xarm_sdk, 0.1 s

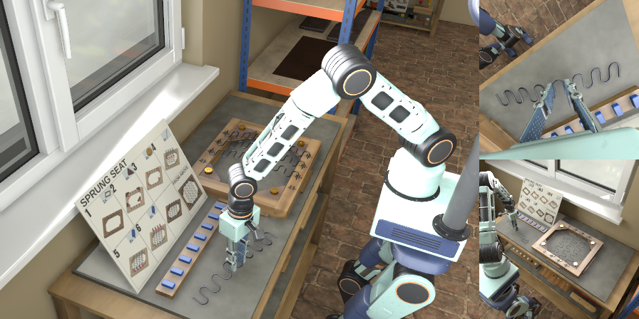R 413 301 55, 0 0 -100, 30 95 0, 25. Base. Camera 115 1137 1070, 28 -75 -60, -92 -38 5
arm.set_servo_cartesian([413.4, 300.6, 54.7, -179.8, -0.2, 162.6])
arm.set_gripper_position(156)
base.move(0.0, 0.0, 0.0)

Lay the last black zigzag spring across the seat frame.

arm.set_servo_cartesian([413.4, 300.6, 57.8, -179.9, -0.2, 162.6])
arm.set_gripper_position(109)
base.move(0.0, -0.2, 0.0)
